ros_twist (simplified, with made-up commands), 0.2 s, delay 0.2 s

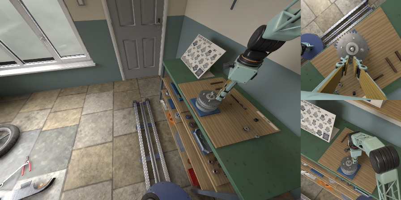R 653 356 158, 0 0 -100, 93 36 0, 17. Camera 25 272 647, 38 52 -77, 81 -59 0

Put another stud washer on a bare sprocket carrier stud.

twist: {linear: {x: 0.000, y: 0.001, z: -0.024}, angular: {x: 0.00, y: 0.00, z: 0.00}}
gripper: {position: 0.013}
